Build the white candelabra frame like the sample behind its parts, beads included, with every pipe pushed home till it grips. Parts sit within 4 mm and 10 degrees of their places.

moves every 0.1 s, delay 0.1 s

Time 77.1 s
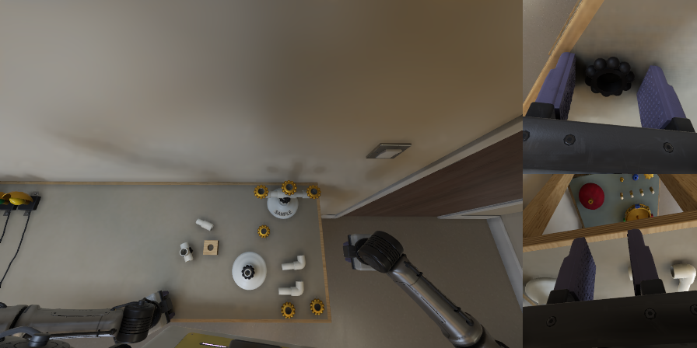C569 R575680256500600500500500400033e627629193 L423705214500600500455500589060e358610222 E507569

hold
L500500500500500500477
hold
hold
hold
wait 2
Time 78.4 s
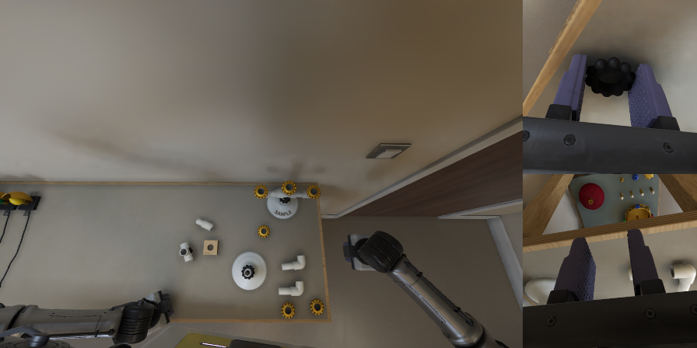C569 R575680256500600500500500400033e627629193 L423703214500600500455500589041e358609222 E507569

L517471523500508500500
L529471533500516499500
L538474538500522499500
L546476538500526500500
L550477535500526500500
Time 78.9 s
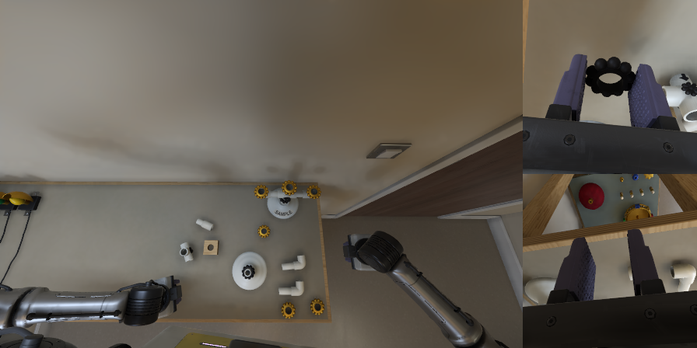C569 R575681256500600500500500400033e627629193 L436689228500600499479501598041e359610229 E507569

L554477530500526500500
L556478526500526500500e546544536
L558479519501526500500e554543539
L560479514500526500500
L561479507500526500500
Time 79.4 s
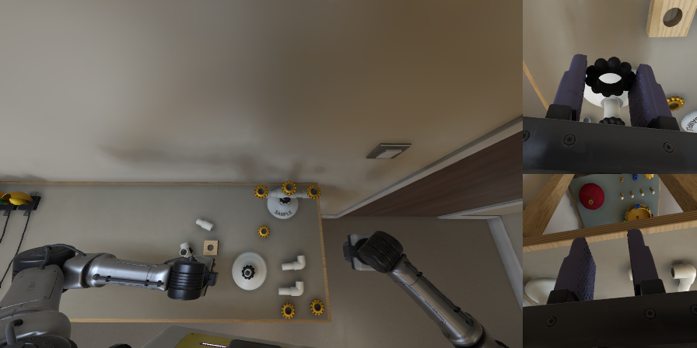C569 R575680256500600500500500400033e627629193 L464677241500600500526500597041e380631245 E507569

L561481502500525500500
L553487497500520499500
L543493495500514499500e553511522
L526500495500508500500e533503518
L513504497e517499513
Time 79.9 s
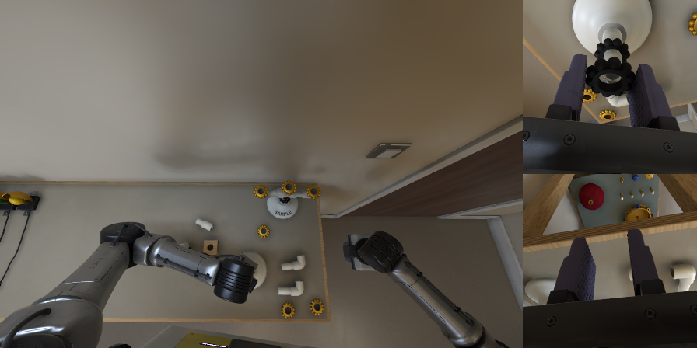C569 R575680256500600500500500400033e627629193 L491670241500600500558500582041e412645260 E507569

L504504498
hold
hold
hold
L500501500
L501503500
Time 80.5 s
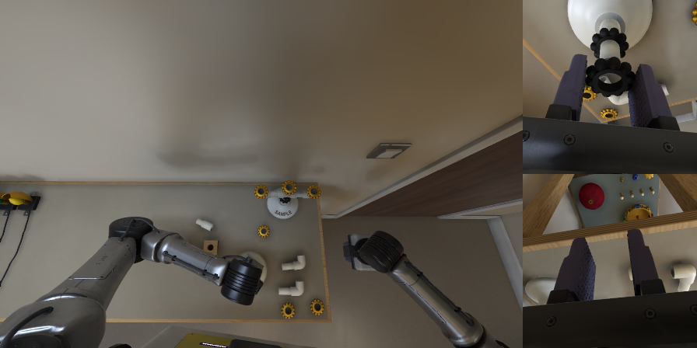C569 R575680256500600500500500400033e627629193 L493671241500600500559500581041e417645264 E507569

L501505499
L500506499
L500506500
L500506500
L500506500
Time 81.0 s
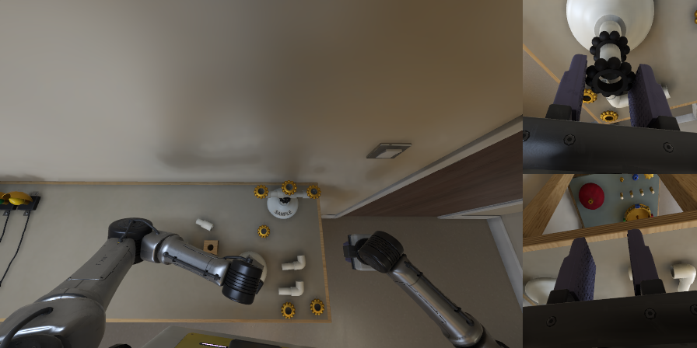C569 R575680256500600500500500400033e627629193 L493674241500600500559500581041e416645263 E507569

L500507500
L500510501
L500512500
L500513500
L500512500
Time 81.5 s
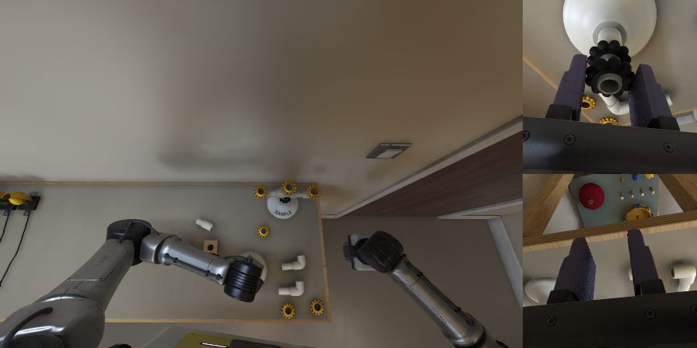C569 R575680256500600500500500400033e627629193 L493679241500600500559500581041e415645262 E507569

L499509500
L500505499
L500502500
hold
hold
L500500500
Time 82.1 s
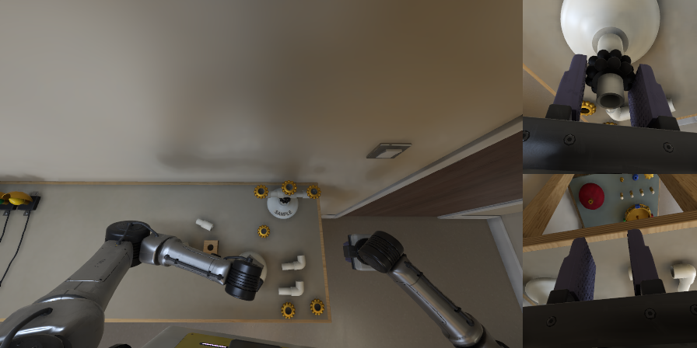C569 R575680256500600500500500400033e627629193 L493682241500600500559500581041e414645261 E507569

L500500500500500501515
hold
hold
hold
hold
hold
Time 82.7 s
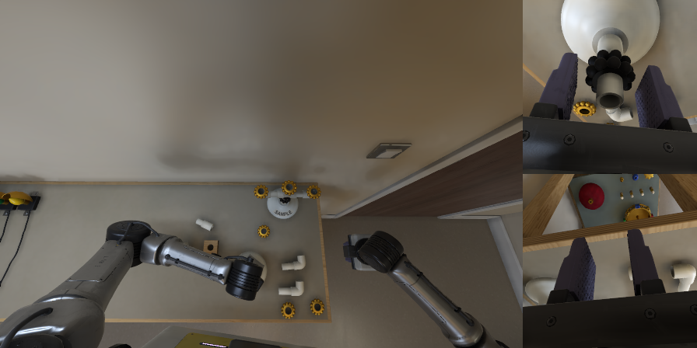C569 R575680256500600500500500400033e627629193 L493682241499600500559501581056e415645261 E507569

L500499500
L500492500
L500484500
L499477502500501499500
L496475507
L486480520500504500500
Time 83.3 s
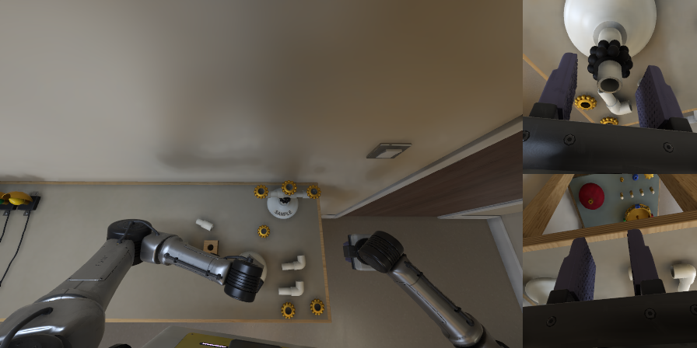C569 R575680256500600500500500400033e627629193 L493676241500600500559500581056e416645263 E507569

L475489532500507501500
L462499539500511501500
L453505539500513500500
L446509534500515500500
L442510526500515500500
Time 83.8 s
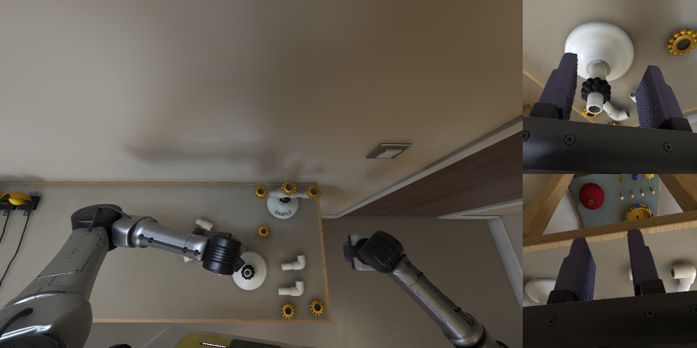C569 R575680256500600500500500400033e627629193 L479672256499600500570500571056e398632270 E507569

L439510517500515500500
L437510508500515500500
L438511498501514500500
L441512492501513500500
L457511490500509500500
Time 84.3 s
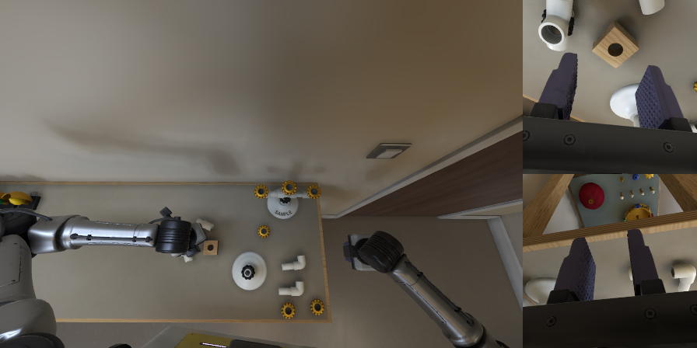C569 R575680256500600500500500400033e627629193 L447677264499600501586500550056e369609260 E507569

L475510493
L491507496500501500500
L496504498
hold
hold
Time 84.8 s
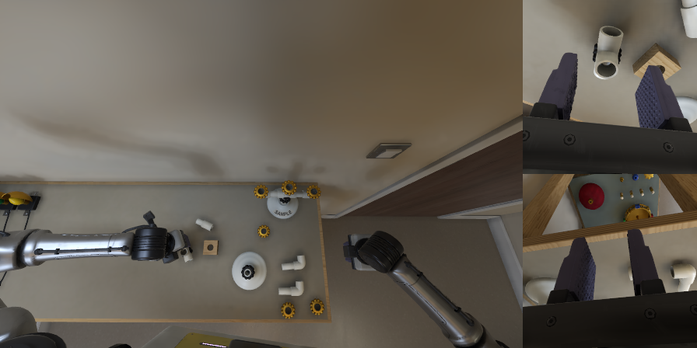C569 R575680256500600500500500400033e627629193 L434682261500600501590500543056e361601252 E507569

L501500500
hold
L501501499500500500490
L502504496
L504507493500501500500
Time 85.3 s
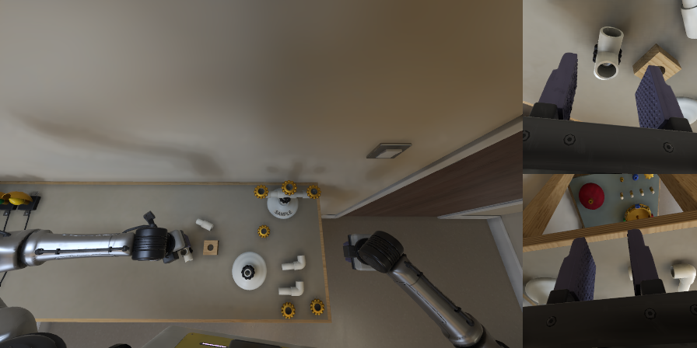C569 R575680256500600500500500400033e627629193 L435682260500600501590500543056e361601252 E507569

L505511491
L504513491
L503515493499500500500
L502515496
L502515498
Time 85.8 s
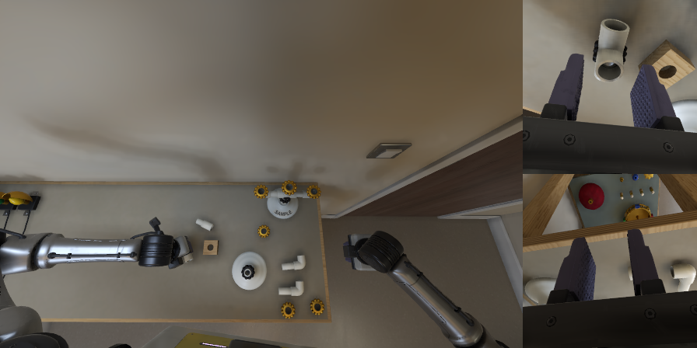C569 R575680256500600500500500400033e627629193 L437688257500600500591500542046e363605252 E507569

L501513499
L500510500
L499507500
hold
hold
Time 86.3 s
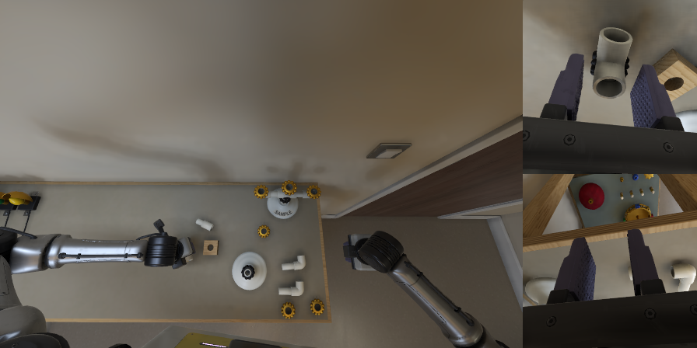C569 R575680256500600500500500400033e627629193 L437694256500600500591501542046e365609252 E507569

hold
L500500500500500500460
L500500500500500500460
L500500500500500500460
L500500500500500500460
L500500500500500500465
hold
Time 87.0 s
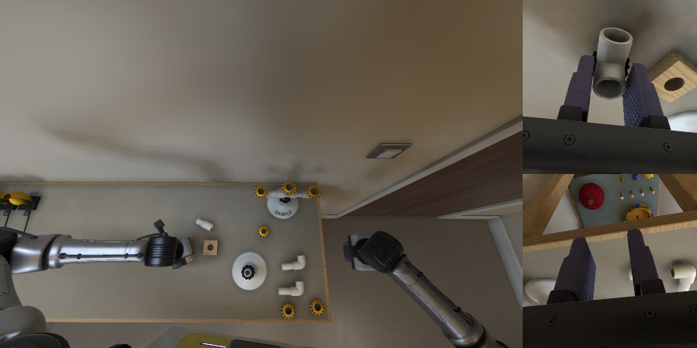C569 R575680256500600500500500400033e627629193 L437694256500600500591500542027e365609252 E507569

hold
hold
R494501495 L501496500
R484503488 L501488500
R470507478 L506479503500493500500
R458509469 L516474508500483500500
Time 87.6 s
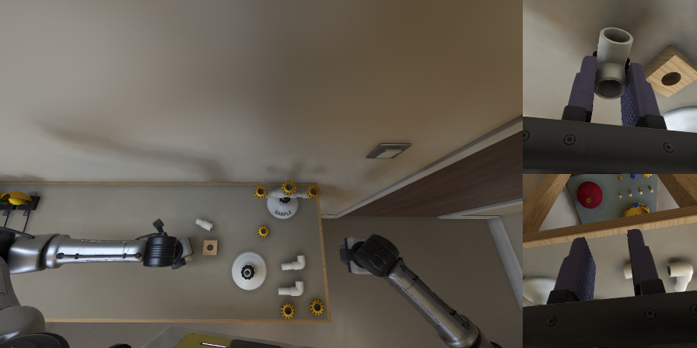C569 R571681253500600500500500400033e626630192 L437691256500600500590501543026e365608252 E507569

R452510463e469523481 L527473512500473500500
R450509462e465524479 L535476512500465500500
R448510461e463523479 L540478509500461500500e526525517
R448511462e462520479 L543479505501459500500
R456511467 L544479501501459500500
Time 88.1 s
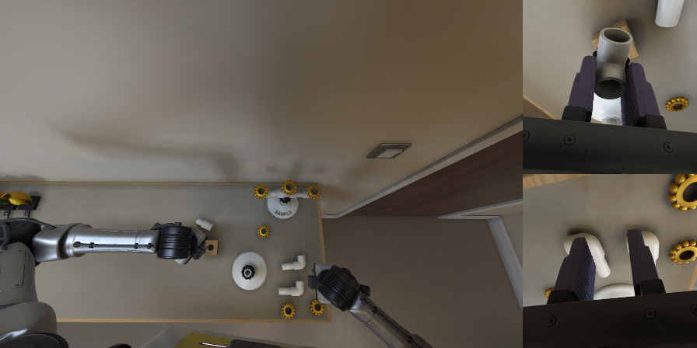C569 R546686234500600500500500400033e611641183 L453678261500600500554500584026e372615258 E507569

R469512476 L545479495500460499500
R483510486 L548477489500467499500
R493507494 L551475482500479500500
L552474473500490500500e566527524
L549475465e570512537
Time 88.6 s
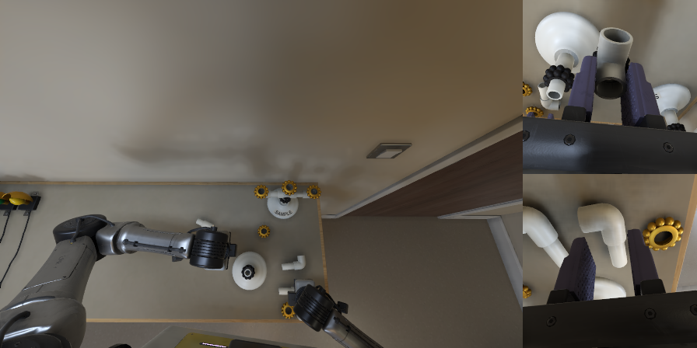C569 R534691225500600500500500400033e600646176 L478666256500600500502500600026e395634263 E507569

L538481465e564502536
L525490470e548500523
L514498479e530498513
L506502490e514496509
L502503497e505496506
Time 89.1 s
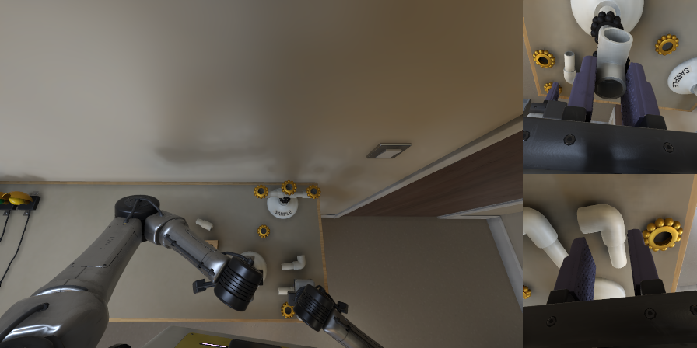C569 R534691225500600500500500400033e600646176 L493659241500600501501499600026e423637276 E507569

Le501498503
R500500500
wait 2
R495503500 L499501500e500497503
R490506499 L499503500e499494506
R485508499 L499505500e499493507
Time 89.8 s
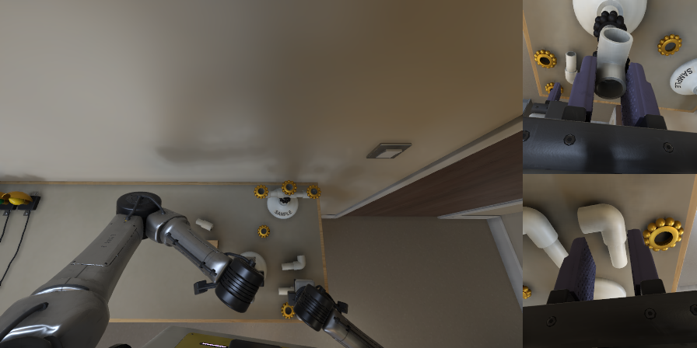C569 R534691225500600500500500400033e599646176 L493660241500600500501500600026e424636279 E507569

R485510499 L499505500e500493507
R488513500499500499500 L500505500e500494507
R492515499 L500505501e501493507
R496516500500500500500 L500506500e501493507
R499516499 L500508500e500494506
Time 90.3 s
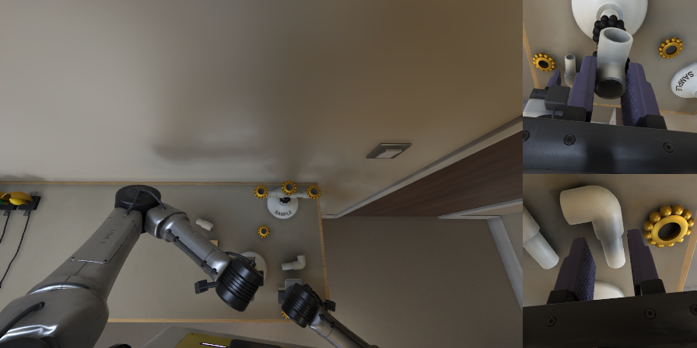C569 R527697225501600499500499400033e593649177 L493663241500600500501500600026e424633282 E507569

R501514500 L500510500e499498503
R502512500 L500512500e497501499
R502509500 L499513499e496502497
R502506500 L498514499
L498515499
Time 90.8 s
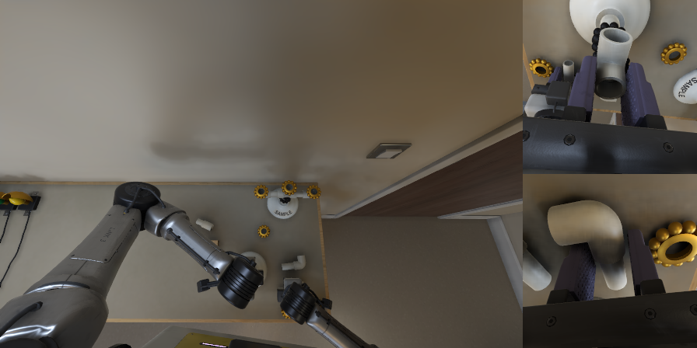C569 R528704225500600500500500400033e593649177 L493668241500600500501500600026e423631283 E507569

L498518499499499501500
L497518499499499502500
hold
hold
L497515499
L498511499
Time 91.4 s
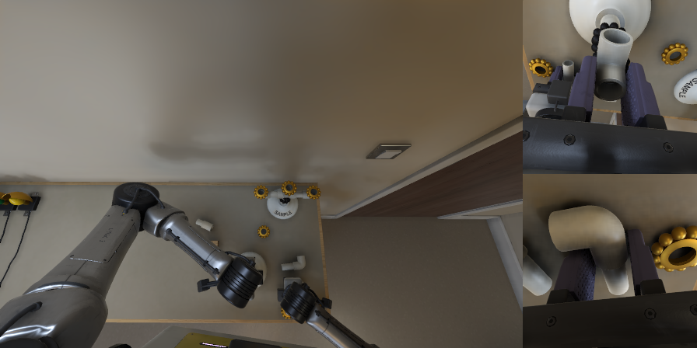C569 R528705225500600500500500400033e593649177 L493668241501600500501500600026e423632283 E507569

L499505499500500501500
R499500499 L499500499
L499497500
L500496500
hold
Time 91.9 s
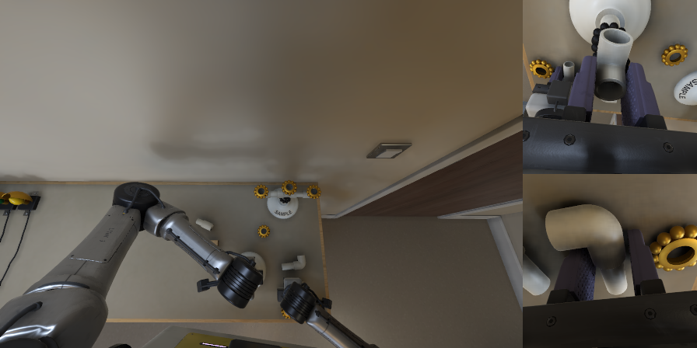C569 R528705225500600500500500400033e593649177 L492668241500600500501500600026e423631283 E507569

hold
hold
R500500500500500500467 L500499500500500499520
hold
hold
hold
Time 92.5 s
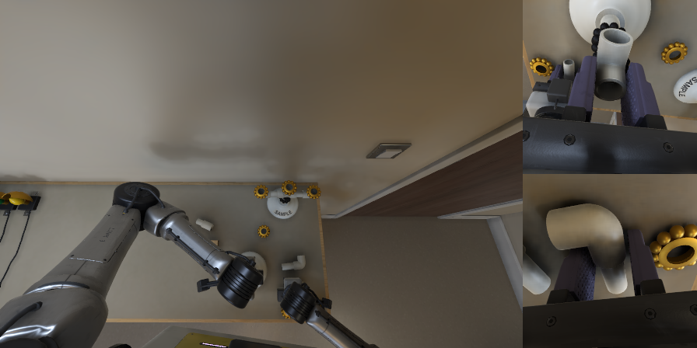C569 R528705225500600500500500400033e593649177 L493667241501600500501500600026e423631283 E507569

hold
hold
R500499500 L500499500
R500491500 L500492500
R498481500503500500500 L500484500
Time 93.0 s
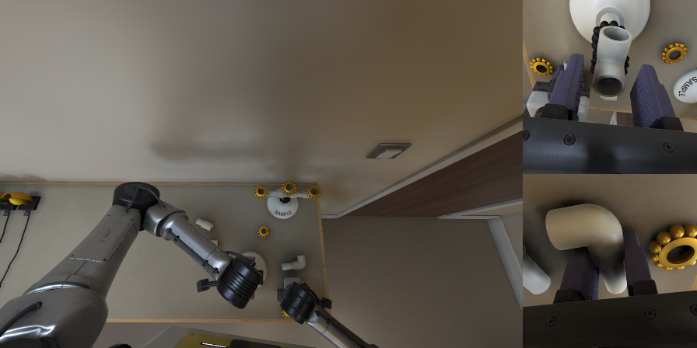C569 R528705225500600500500500400026e593649177 L493667241501600500501500600046e423631283 E507569

R490469501513500500500 L501477502e511488514
R481462501524500500500 L503475505500500501500e517479523
R476462502531500500500 L511481516500499502500e522469530
R474467503534500500500 L521492526500498503500e522471525
R473470503535500500500 L534509531500497504500e526485514
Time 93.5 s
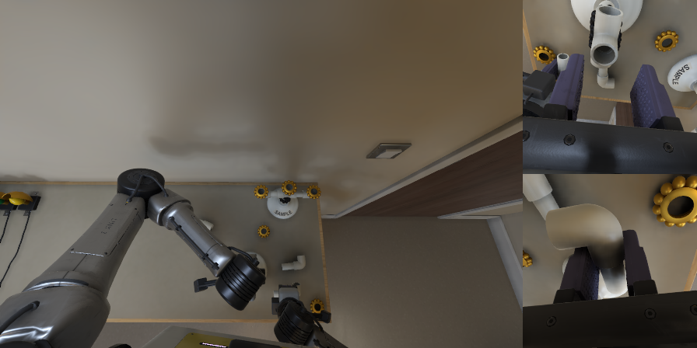C569 R521690225500596528500528404026e592648171 L495657244500600500500500600046e430623292 E507569

R471471501536500500500 L543524527500496505500e533499503
R469473499536500500500 L546536514500496506500e540511493
R467474499537500500500 L545542502500496506500
R463475499539500500500e476508501 L542547489500496505500
R462477498540499499500e473513510 L537547481500497505500
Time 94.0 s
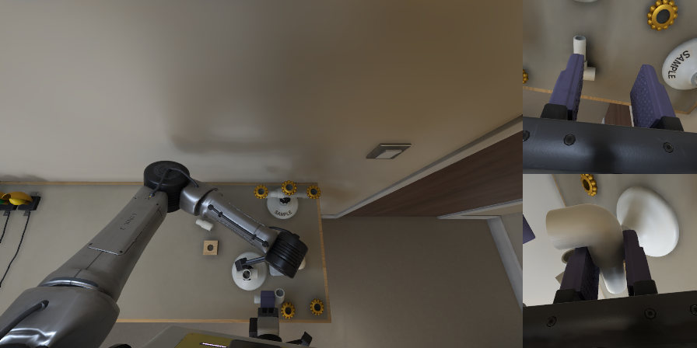C569 R506675226501561579499579439026e583647163 L515669254490600499494500600046e447623292 E507569

R462481497538499499500e470515516 L530544478500497504500
R464486496534499500500 L522537479500498503500
R471492497524500500500 L512526486
R481496498514500500500 L505514493
R491499499 L501505498
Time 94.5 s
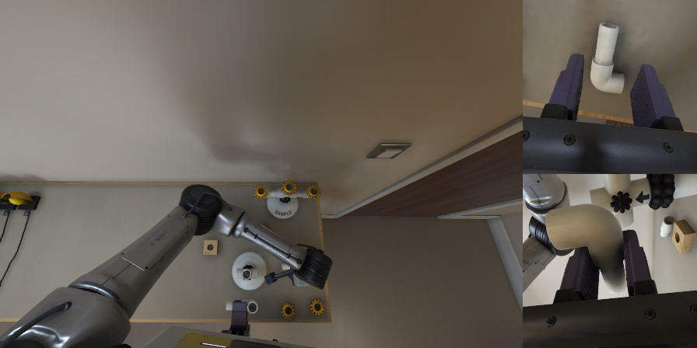C569 R488667224500505600500600495026e568653169 L529689245483599498489500599046e464633281 E507569

hold
hold
hold
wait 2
L502504500
L505507501500500501500
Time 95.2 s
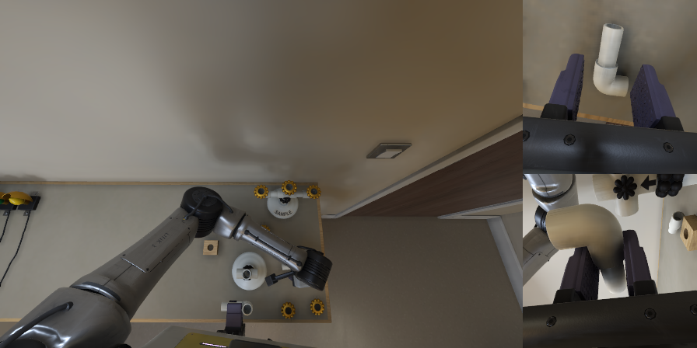C569 R485666223500500600500600500026e566654170 L529690244484599499490500599046e464633280 E507569

L506509500
L505510500
L502513500
L500515500
L499516500
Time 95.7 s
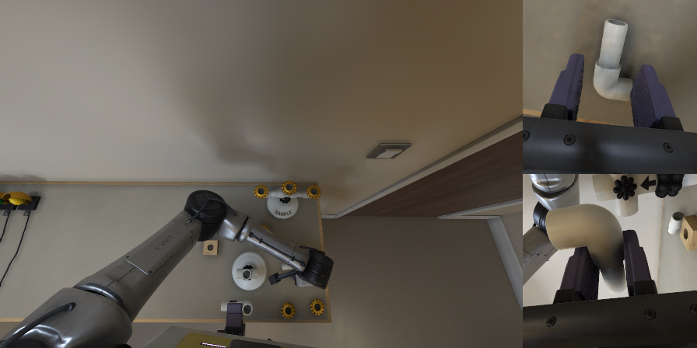C569 R485666223500500600500600500026e566654170 L531695245483599499490500599046e466635278 E507569

L498515500
L498514500
L499512500
L500509500
L501506500
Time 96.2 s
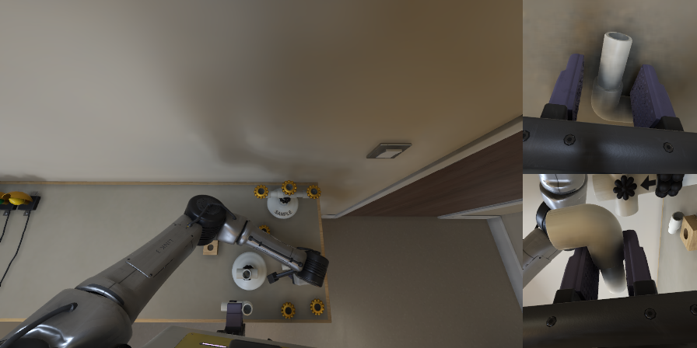C569 R485666223500500600500600500026e566654170 L531703245483599499490500599046e465637275 E507569

hold
hold
hold
L499500500500500500460
L499500500500500500460
L500500500500500500460
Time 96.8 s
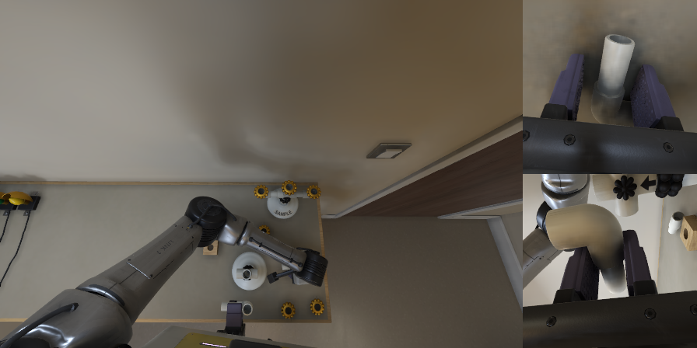C569 R485666223500500600500600500026e566654170 L531704245483599499490500599046e465637275 E507569

L501500500500500500460
L500500500500500500465
L500500500
hold
hold
L500495500
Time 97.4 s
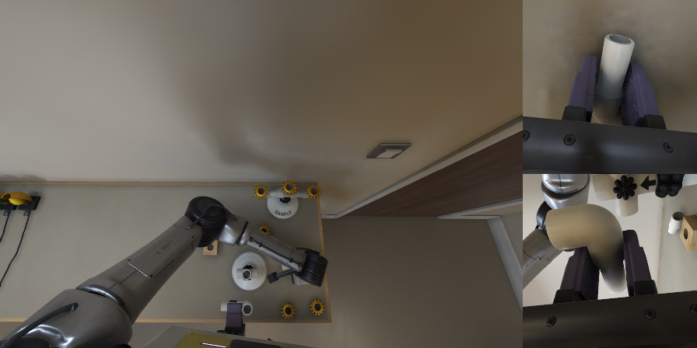C569 R485666223500500600500600500026e566654170 L531704245483599499490500599026e465637274 E507569

L499485501499499501500
R503500500 L495471504497494503500e495491512
R508501499 L488456508495486506500e489489516
R517502499 L483450511492477510500e484491515
R526503500 L479454510490470515500e485487519
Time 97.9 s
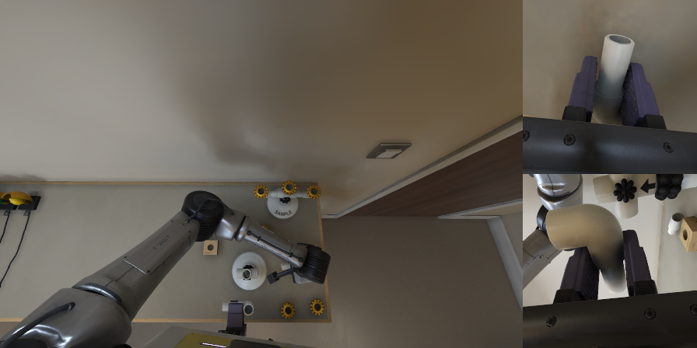C569 R487667223500500600500600500026e567654170 L529693246480598493481503598026e463635279 E507569

R535505503 L479459508489466518500e489478525
R541505510 L479462508490465520500e489473528
R541506517501501500500 L477464508491465521500e486471527
R537506525 L477466506491466522500e481477522
R530506531 L475467505492467523500e475487514
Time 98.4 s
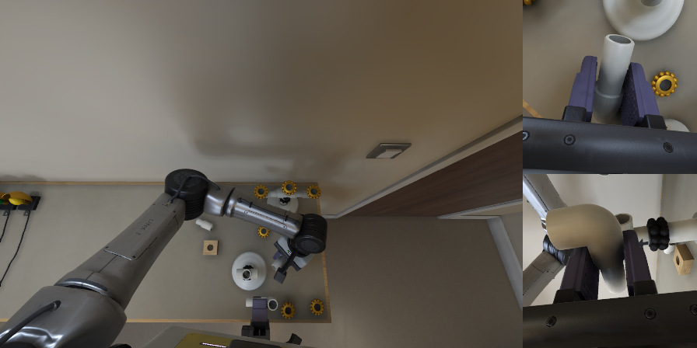C569 R504669227500500600500600500026e583651172 L518672250465585461429503570026e456624291 E507569

R522506536 L473470504492468524500e470489511
R513504533 L471473503492469525500e468485512
R505503525 L469477503492470526500e464487509
R500502514 L468481501492471527500
R497501505 L467486497492471528500
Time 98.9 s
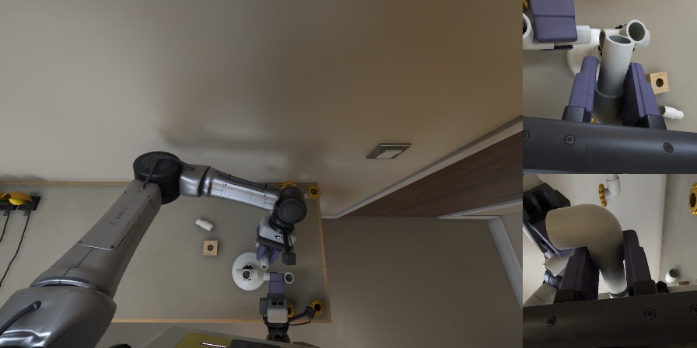C569 R514671243501499600500600501026e592651181 L504657253465562430407473523026e440616297 E507569

R497500502 L467492495491473529500
L468499493491474530500
L470505492490475530500
L471509490490476530500
L472514488489477531500
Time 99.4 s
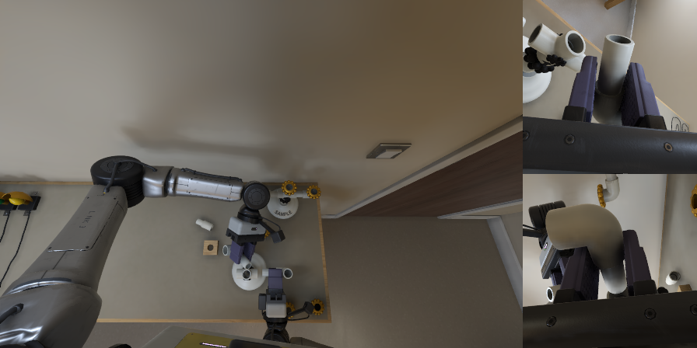C569 R514672244501500600500600500026e591652182 L487654250480534408430429489026e418617293 E507569

L475518487488478531500
L478524485486479531500
L480529484485479530500
L484529484487483525500
L491524487492490517500
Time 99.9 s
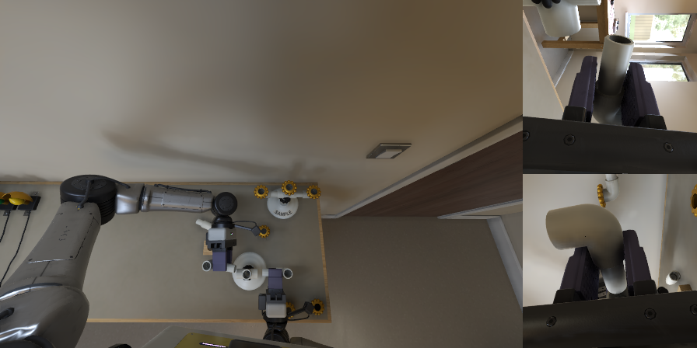C569 R514672244501500600500600500026e591652182 L475664243507507400484402492026e401621282 E507569

L498516492496495508500
L501508497
L501503499
hold
L501500500500500500500
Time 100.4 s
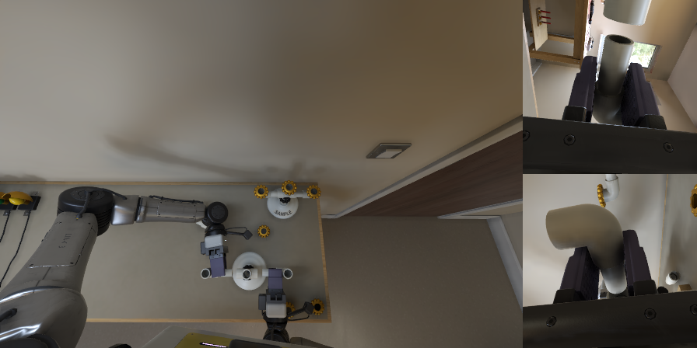C569 R514672244501500600500600500026e591652182 L473672239517500401500400500026e398624278 E507569

L500500500
hold
L501500500
R499500499 L502500499
R497500498499500500500 L502500499499501501500
R496500497
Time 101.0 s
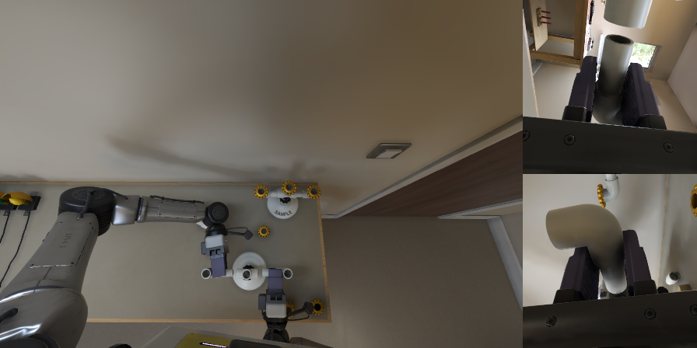C569 R513672244501500600500600500026e591652182 L473672239517500401500400500026e399624278 E507569

R495500498 L502499500
R495500499 L504499500
R495500500 L505500500
R496500500 L506500500
R495500500 L506500499
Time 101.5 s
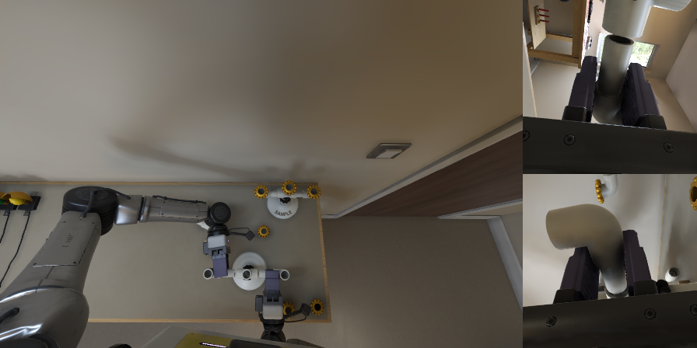C569 R511672243501501600500600499026e588652181 L475672239516500401501400501026e400625278 E507569

R493500500 L507500500
R491500500 L508500500
R489500500 L511500500e510501505
R489500500499500500500 L512500500
R490499500499499501500 L510500501500499500500
